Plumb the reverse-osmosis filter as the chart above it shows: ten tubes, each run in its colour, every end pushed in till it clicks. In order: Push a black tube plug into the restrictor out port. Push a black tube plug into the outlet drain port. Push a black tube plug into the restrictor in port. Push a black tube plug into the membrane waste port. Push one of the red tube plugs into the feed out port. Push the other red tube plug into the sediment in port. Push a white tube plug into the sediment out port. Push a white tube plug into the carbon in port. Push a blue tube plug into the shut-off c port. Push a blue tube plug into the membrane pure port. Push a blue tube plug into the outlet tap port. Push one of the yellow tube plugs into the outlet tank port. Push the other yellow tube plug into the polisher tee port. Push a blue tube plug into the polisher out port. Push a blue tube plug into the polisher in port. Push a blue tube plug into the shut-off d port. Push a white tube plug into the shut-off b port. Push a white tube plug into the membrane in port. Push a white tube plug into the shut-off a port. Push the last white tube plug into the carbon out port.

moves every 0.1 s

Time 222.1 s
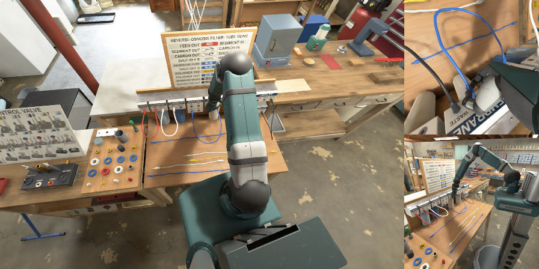C558 R525692428550567555427567485003t519532608i519554610m506546563e524567353 E482558

hold
hold
R499497505
R499495507
R499495509
R499496509
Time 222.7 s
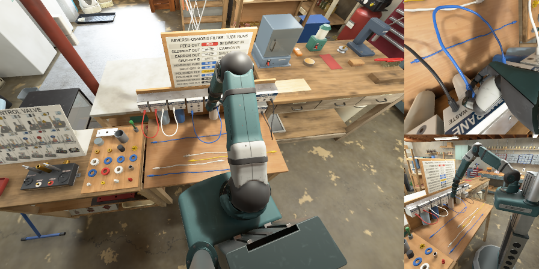C558 R525692429550567555427567485003t519532608i519554610m506546563e524568353 E482558

R499495511
R499495512t499518488i505477482
R499494512
R500495511t501518488
R501495510
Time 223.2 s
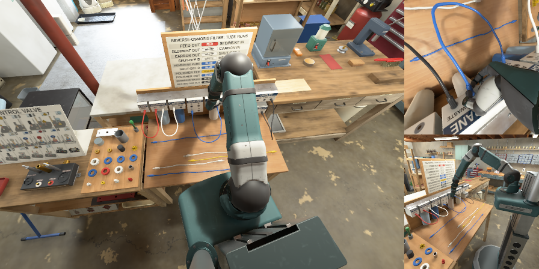C558 R525691431550567555428567484003t519533607i519555610m506546563e524568354 E482558

hold
R500495510
hold
Rt500514492i503481488
R500496507t500505498i501493497
R501497505t500499500i500501500
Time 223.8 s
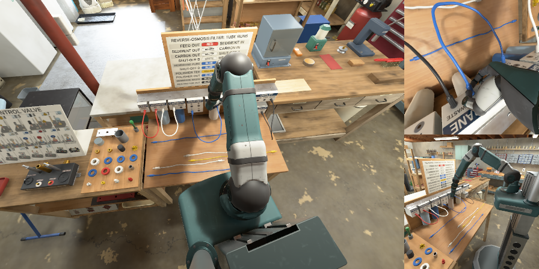C558 R525691432550567555428567484003t520533607i519556610m506546563e524568354 E482558

R501498502t500496500i500503500
R501499500t500494500i500504499
R499499497t498488499i498515497m500499505
R498497494t498492499i498516496m500498507
R494492488500499500500t498497500i498510498m500498507
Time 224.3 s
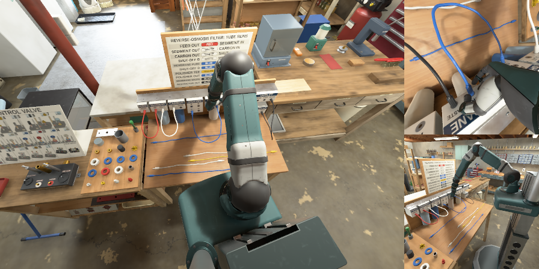C558 R524690430550566556427567485021t518522606i517572607m506544568e524567353 E482558

R493487480i499501499m500500506
R498483467500501501500t499502500m500500504
R506482456501505502500i500497500m500500503
R514484446503512505500
R521488440505519507500
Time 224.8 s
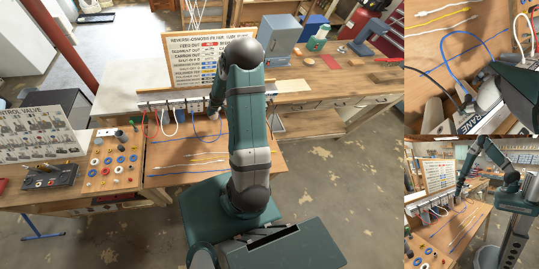C558 R526682409552567553423564495018t517524606i517570607m506543574e524553342 E482558

R526496438505523509500
R530504439505525509500
R533516444506526510500
R536526449506528510500
R536539460506528510500
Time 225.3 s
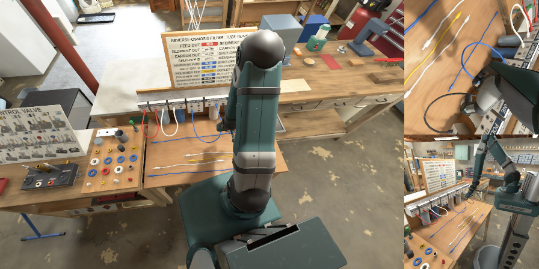C558 R542689379561572534421548539018t517524606i517570607m506543574e532547338 E482558

R536550473507528510500
R533558486508527510500
R531562496508526510500
R529564502508525510500
R527564506509524510500
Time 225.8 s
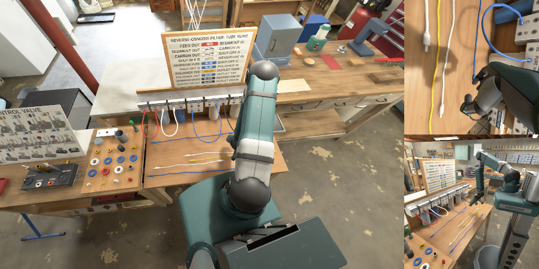C558 R558720373558580515443527577018t517524606i517570607m506543574e547577356 E482558

R522557518510522510500
R516546533510519510500
R506527550510515511500
R497510562509511511500
R492501562507506508500
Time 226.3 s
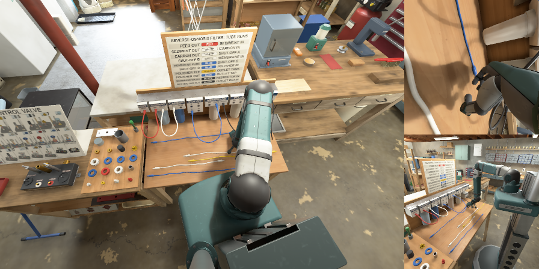C558 R562736395546588513464504593018t517524606i517570607m506543574e552599362 E482558

R492499555505503505500
R493499541503500503500
R495499528
R496500515
R498500508
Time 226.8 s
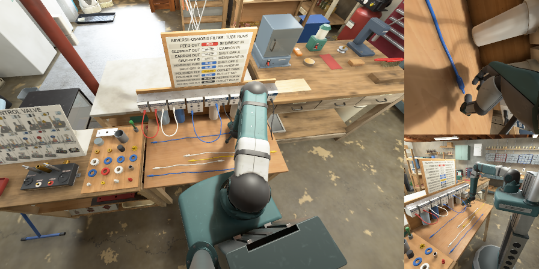C558 R560736411543589516465500594018t517524606i517570607m506543574e548601363 E482558

hold
hold
hold
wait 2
R490498496501496498500t500503500i500495500
R482498492501493497500
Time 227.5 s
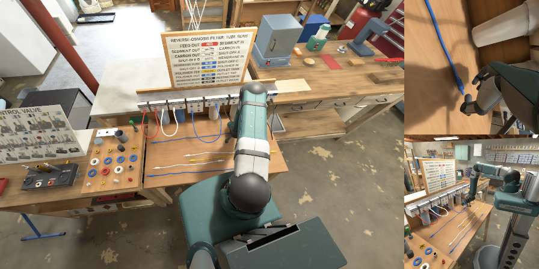C558 R558736411543588518463499593017t517524606i517569607m506543574e547601363 E482558

R484505493501494497500t500503500
R492512497t500503500i500499500
R497511502500499500500t500502499i500497499
R497504507t500501500i500500501
R495500508500499500500t500502499i500496499
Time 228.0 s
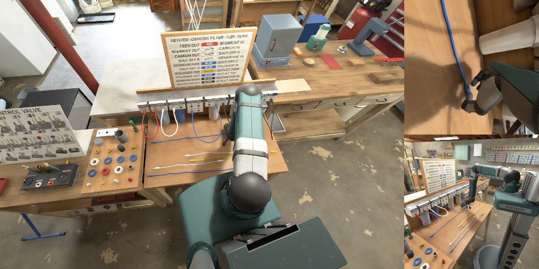C558 R553739411544587521458500591010t517529606i518564607m506543574e544604363 E482558

R495500508t501500500i500501500
R497500505499499500500i500501500
Rt500499501
hold
hold
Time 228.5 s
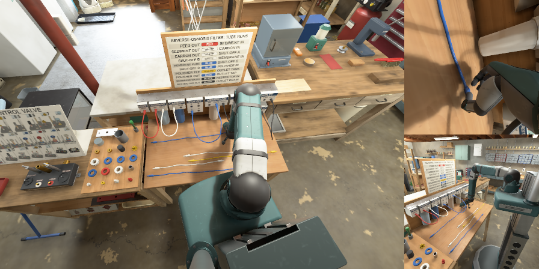C558 R552739413544587521457500590011t518529606i518565608m506543574e543604364 E482558

R500505500t500505500i500495500
R500508500
R500507500
Rt500498500i501495500
Ri501495500
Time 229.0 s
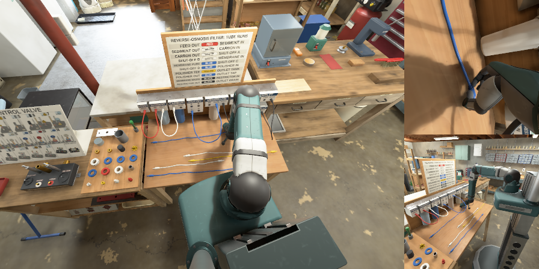C558 R552741413544587521457500590004t517533607i518560608m506543574e543606364 E482558

Rt500498500i500499500
Rt501507497i501495497m500500499
Rt502515493i502490493m500500497
Rt502518490i503485490
Rt501513493i502489493m500500497
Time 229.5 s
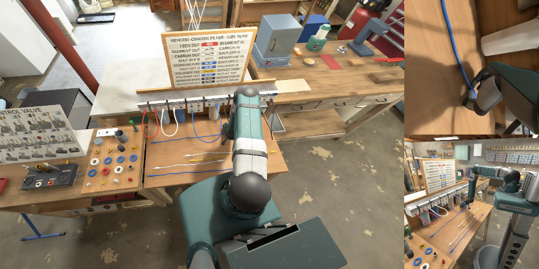C558 R552741413544587521457500590002t518533606i519557607m507543571e543607364 E482558

Rt501512495i502489495m500500497
Rt501508497i501492497m500500497
Rt501508496m500500497
Rt501510495i501491495m500500497
R500495500t501512493i502488493m500500497
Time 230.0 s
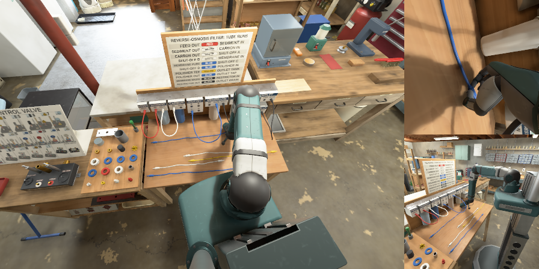C558 R552741413544587521457500590002t518534606i518557607m507544567e543606364 E482558

R500484499500499499500t502514492i503486492m500500497
R501478490499497497500i502487492m500500497
R503480473496493492500t501510495i500490494m500501498
R505487455492489488500t501508496i501492496m500501498
R506494441490486486500t501510494i502490494m500501499
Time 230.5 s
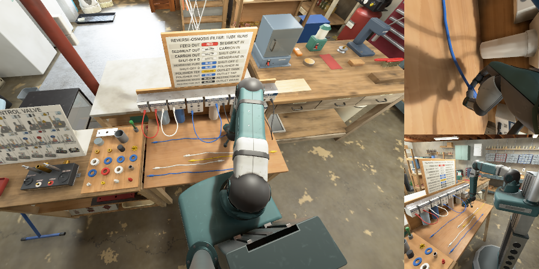C558 R553733403550584521449509585002t518534606i518557607m507544563e544596363 E482558

R507488440490485486500t501512493i502488493
R507471448490483486500t501514492i503487491
R507453465489482486500t502515491i502485490
R507441484489481486500t503517491i498484490
R515438502489482487500i502483489
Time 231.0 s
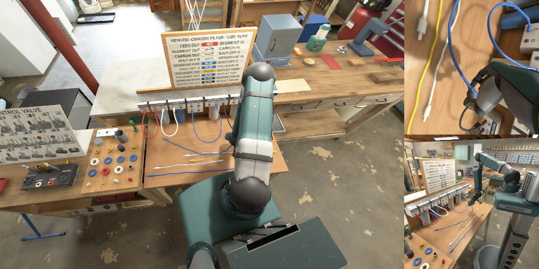C558 R556715381563573525432538562002t517535606i519557607m507545562e545576356 E482558

R527442515489485488500
R541452524489487489500
R552465530489489490500
R558475533489489491500
R560481534489489492500
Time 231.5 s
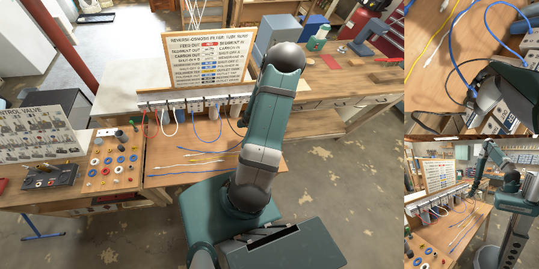C558 R576693393570566528429561536001t518535606i519557608m507545562e551557343 E482558

R561483534489488493500
R561484534489486493500
R555488538490484494500
R546494546490482495500
R532502547491482496500t502515491i503485490
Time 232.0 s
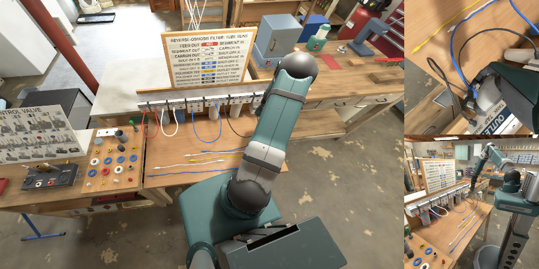C558 R604687414569564534431572504001t518535606i519557608m507545562e562565345 E482558

R517508543493483497500t502517490i503484489
R506510535495487498500
R500509527498493499500i503484489
R498507517500497499500t502515492i502485490
R498504509t502511495i502488493m500501499
